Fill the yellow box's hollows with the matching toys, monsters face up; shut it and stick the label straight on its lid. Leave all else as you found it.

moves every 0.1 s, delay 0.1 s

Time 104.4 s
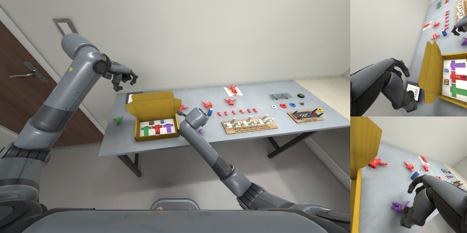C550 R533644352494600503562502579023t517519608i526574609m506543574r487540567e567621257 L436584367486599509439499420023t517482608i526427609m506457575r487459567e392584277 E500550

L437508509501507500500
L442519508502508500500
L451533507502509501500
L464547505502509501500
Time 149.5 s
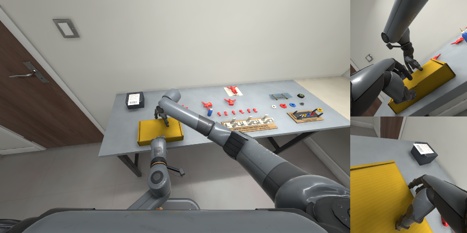C550 R481647364508596475436524573061t517494624i528599625m506544575r487540567e557596296 L482639321491581558514559420015t517476624i525432625m506456575r487460566e423618213 E500550

L500500499
hold
hold
R500488501 L499485502501498499500t500499500i500501500
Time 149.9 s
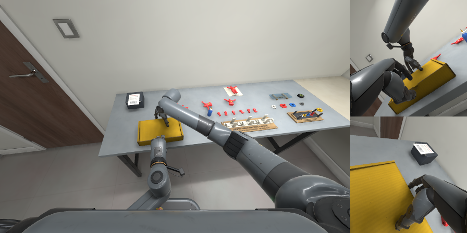C550 R481647364508596475436524573061t517494624i528599625m506544575r487540567e557596296 L482639321491581558514559420015t517476624i525432625m506456575r487460566e423618214 E500550

R500475502500499501500 L496469504502496498500
R505465502501495502500 L487461514503495496500i500501500
R513461501503491504500 L478463526503493495500e505506514
R525460499505483508500 L469475536503493495500
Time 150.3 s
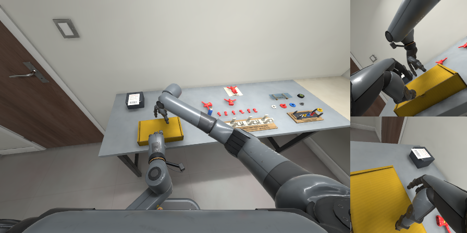C550 R482635365507597477432522570061t517494624i528599625m506544575r487540567e562593298 L478626326491580560521560423014t517475624i525433625m506456575r487460566e426620216 E500550

R536465497506476511500 L463490542503493496500
R546475496507473512500 L461498544503494496500
R551486495507473512500 L461499544503494496500
R553500495506473512500 L460501545503494496500
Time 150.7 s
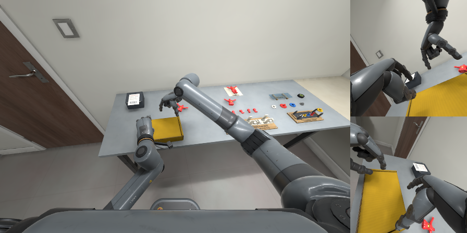C550 R495623364499599486412506548061t517494624i528599625m506544575r487540567e575593295 L465622341491578562531561427014t517475624i525433625m506456575r487460566e426621223 E500550

R552512496506473512500 L459502545504494496500e493501529
R547524497506473512500 L459505545503494496500e492500530
R538531497506475512500 L460508545503494496500e495499530
R528531498505480509500 L461512544503494496500e497498529
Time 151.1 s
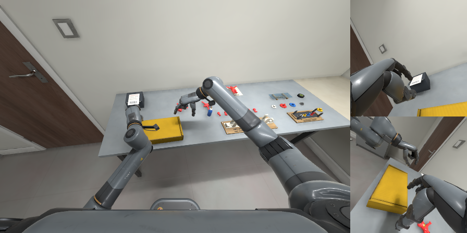C550 R516626362485599494401486509061t517494624i528599625m506544575r487540567e587594288 L448622361490576564541562433014t517475624i525433625m506456575r487460566e423622235 E500550

R519525498503486506500 L462515542503494496500e498497529
R509513499502492503500 L468515535503495497500e499496525
R503504499 L475514527502496498500e499496520
R500500499500500500500 L486509514
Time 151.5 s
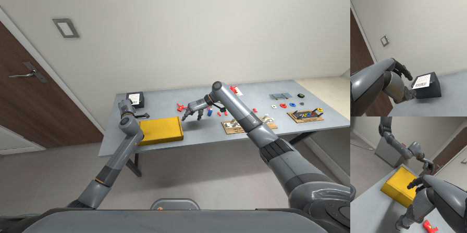C550 R525636361476597495404475486061t517494624i528599625m506544575r487540567e587595287 L432628379489574566550562439014t517475624i525433625m506456575r487460566e423620247 E500550

L495503504
hold
hold
hold
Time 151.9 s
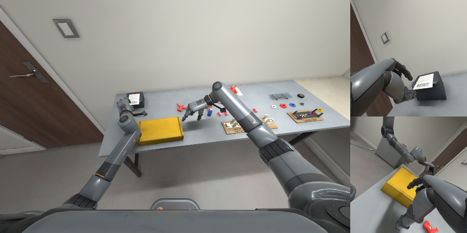C550 R525637361476597495404475486061t517494624i528599625m506544575r487540567e587595287 L429630383488573567551562441014t517475624i525433625m506456575r487460566e422620250 E500550

Rt501500500i500501500
Rt517510502i501508498m500500505r500500501
Rt545534497i502520492m500511531r500501518
Rt557562480i504535479m500554549r499524545
Rt539581460i504533476m500597528r494573546
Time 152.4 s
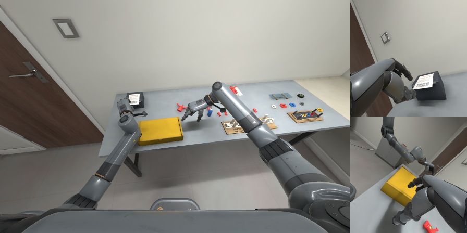C550 R525637361476597495404475486055t536504625i529607622m506544585r487539571e587595287 L429630383488573567551562441014t517475624i525433625m506456575r487460566e422620250 E500550

Rt503577454i503521483m500596494r491599512
Rt483550469r493579485
Ri501505495m500520484r496537479
Rm500506494r499511490
